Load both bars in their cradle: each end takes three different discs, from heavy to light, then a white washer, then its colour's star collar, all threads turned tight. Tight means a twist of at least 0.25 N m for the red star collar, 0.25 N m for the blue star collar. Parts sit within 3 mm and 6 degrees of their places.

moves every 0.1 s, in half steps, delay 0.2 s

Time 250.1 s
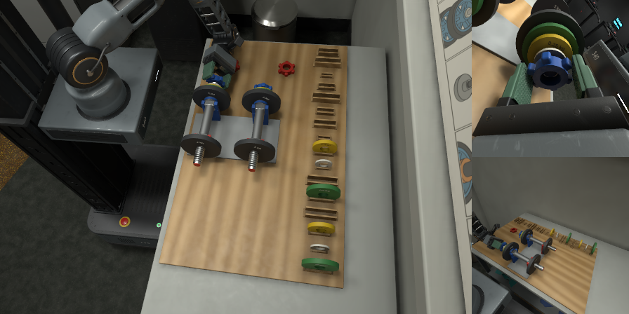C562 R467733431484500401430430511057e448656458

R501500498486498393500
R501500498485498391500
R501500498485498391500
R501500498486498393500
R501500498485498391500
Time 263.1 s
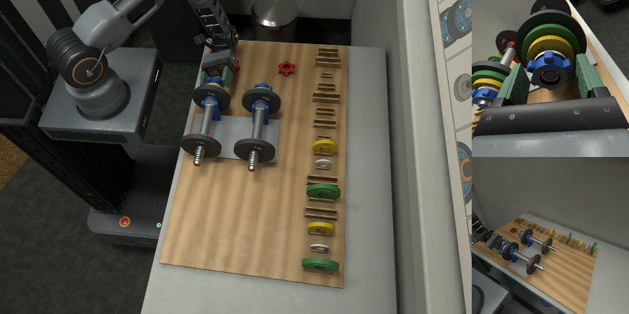C562 R467733429484501401406530515067e448655457

R500498500516500607500
R500500500516500607500
R501500498516500607500
R501500498516500607500
R500500500516500607500
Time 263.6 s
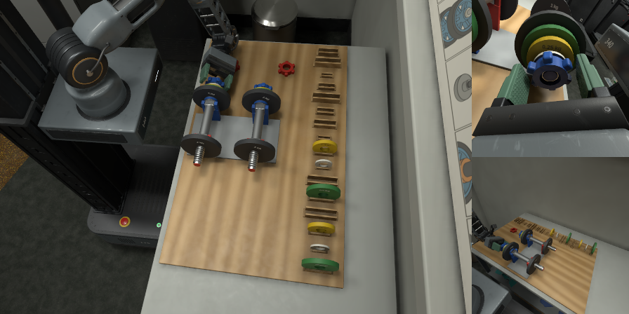C562 R467733429484501401423437512067e448655457

R500500500515500609500
R500500500512500585500
R500500500506500542500
R500500500503500511500
hold
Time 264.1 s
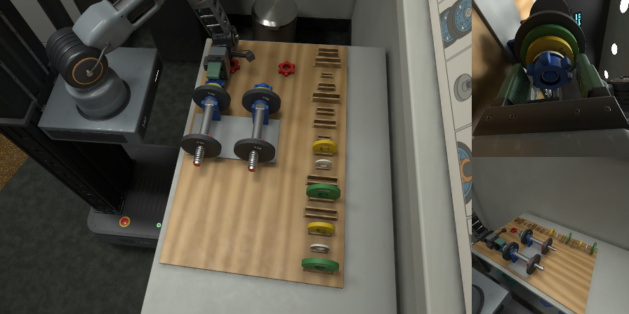C562 R467733429484500401498400500067e448655457

R500500500500500500460
R500500500500500500460
R500500500500500500460
hold
R500500500500500500460
R500500500500500500490
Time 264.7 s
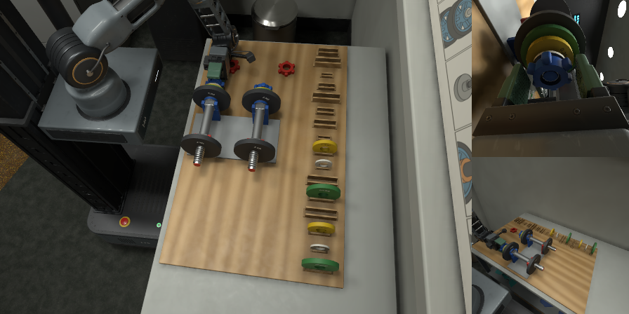C562 R467733429484501401500400499061e448655457

R500500500497500476490
R501500498491500434490
R501500498485500404500
R501500498484500393500
R501500498484500393500
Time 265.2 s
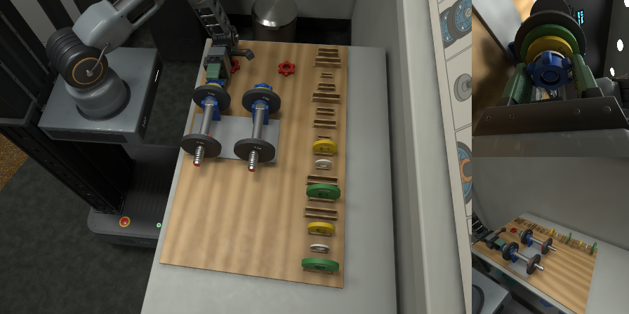C562 R467733429484500401479402503057e448655457

R501500498484500393500
R501500498486498393500
R501500498484498393500
R501500498485498391500
R501500498486498393500
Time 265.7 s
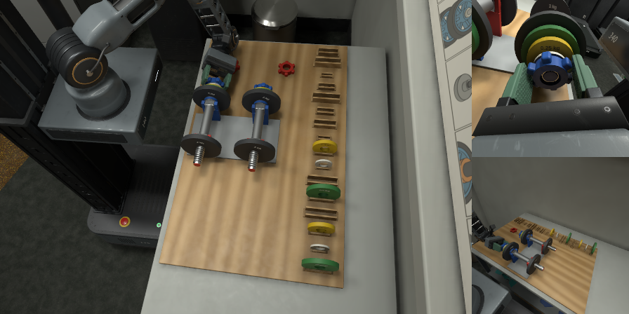C562 R467733429484500401409462515057e448655457

R501500498486498393500
R501500498485498391500
R501500498485498391500
R501500498485498391500
R501500498484498393500
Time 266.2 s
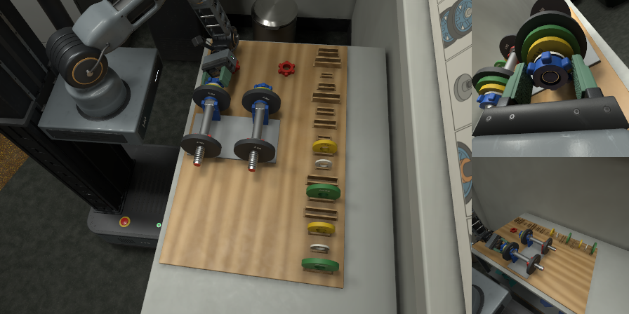C562 R467733429484500401418556514057e448655457

R501500498484498393500
R501500498488498417510
R501500498494498457500
hold
hold
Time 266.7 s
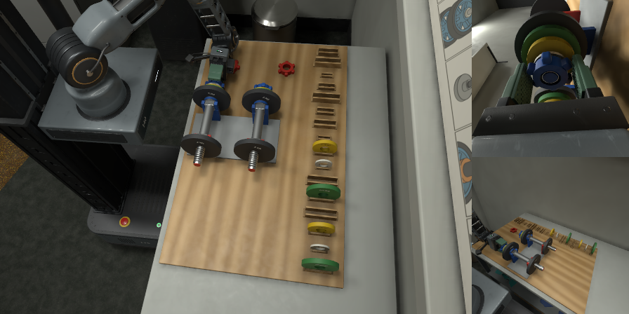C562 R467733429484500401495600501057e448655457

hold
hold
R500500500503500524500
R500500500509500566500
R500500500513500596500
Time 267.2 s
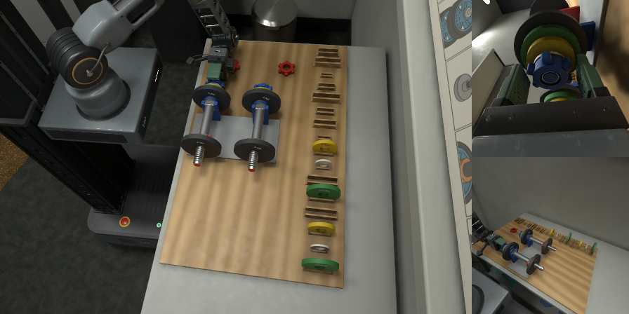C562 R467733428484501401499600501067e448655457

R500500500514500605500
R500500500516500607500
R500500500515500609500
R500500500516500607500
R500500500516500607500
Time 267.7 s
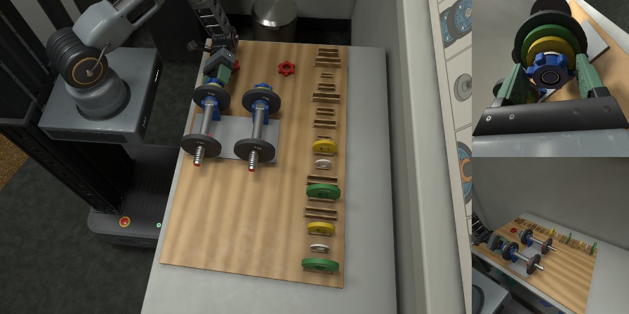C562 R467733428484500401430571511067e448655457

R500500500516500607500
R500500500515500609500
R500500500515500609500
R500500500516500607500
R500500500516500607500
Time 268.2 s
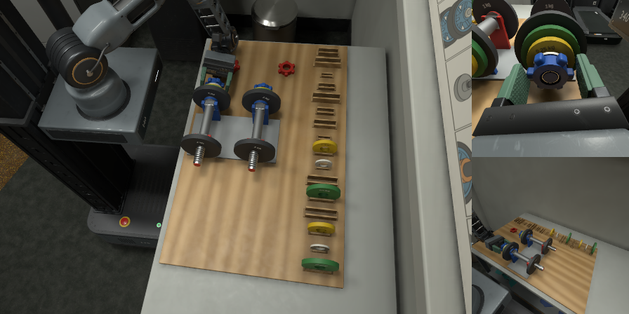C562 R467733429484500401406471515067e448655457

R500500500516500607500
R500498500516500607500
R500498500516500607500
R500500500512500583500
R501500498506500543500
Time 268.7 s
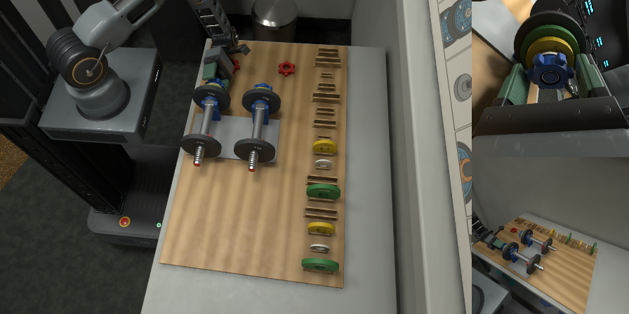C562 R467733429484500401471404504067e448655457

R501500498502500513500
hold
R500500500501500498460
R500500500501500498460
R500500500500500500460
hold
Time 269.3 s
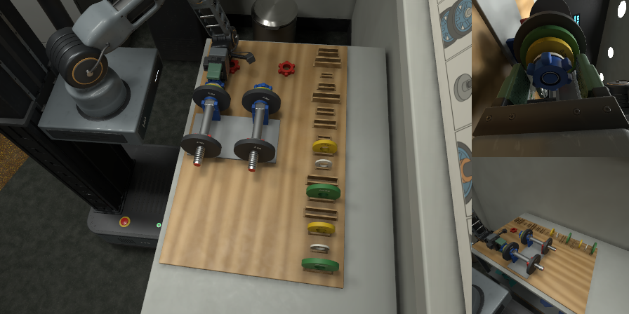C562 R467733428485501401500400500067e448655457

R500500500500500500460
R500500500500500500490
R500500500497500476490
R500500500491500434490
R500500500485500404500
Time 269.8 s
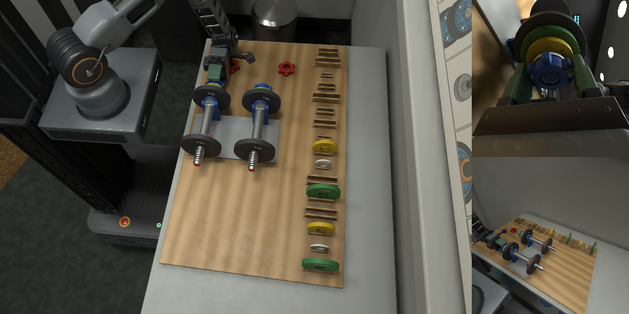C562 R467733428484501401500400499057e448655457

R500500500484500395500
R500500500484500393500
R500500500485500391500
R500500500486500393500
R500500500485500391500
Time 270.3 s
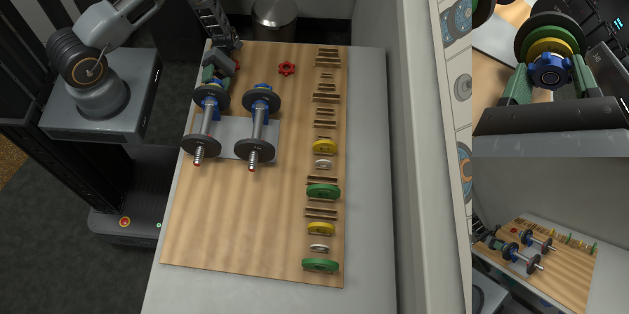C562 R467733428484500401429430511057e448655457

R500500500485498391500
R500500500485498391500
R500500500486498393500
R500500500486498393500
R500500500485498391500
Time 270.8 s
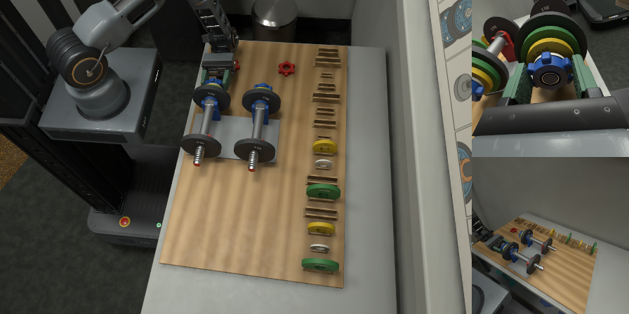C562 R467733428484500401402511516057e448655457

R500500500485498391500
R500500500484498393500
R501500498485498391500
R500500500488498415500
R502500501494498457500
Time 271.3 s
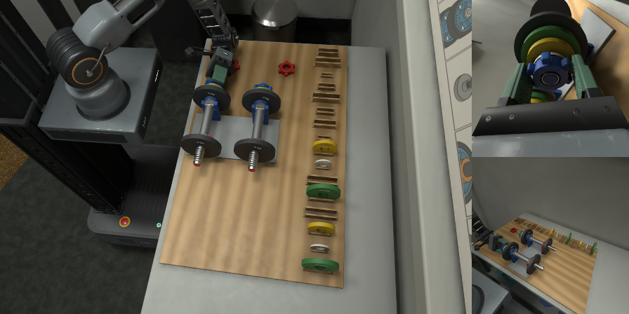C562 R466733428484500401454589508057e448655457

hold
hold
R502500501500498500510
hold
hold
hold
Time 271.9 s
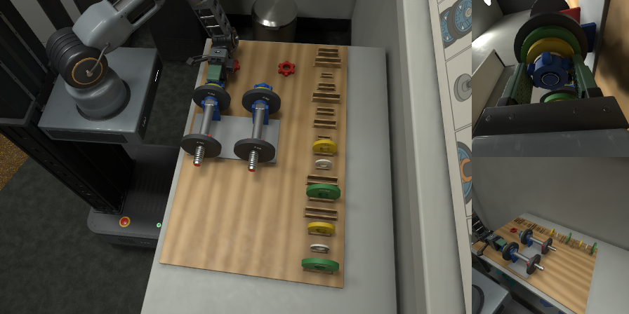C562 R466733428484500401501600500057e448655457

R500500500
hold
R500500500502500507500
R500500500506500543500
R500500500512500583500
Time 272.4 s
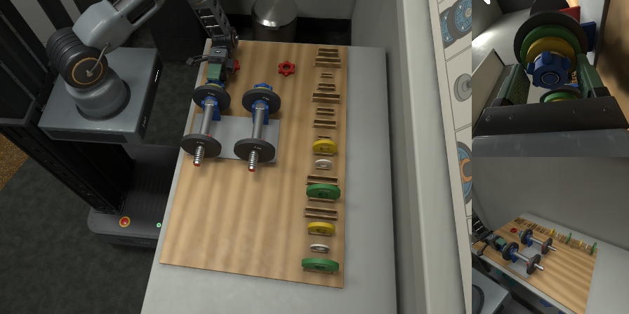C562 R467733428484500401501600500067e448655457

R500500500515500603500
R500500500516500607500
R499500498516500607500
R500500500516500607500
R500500500516500607500
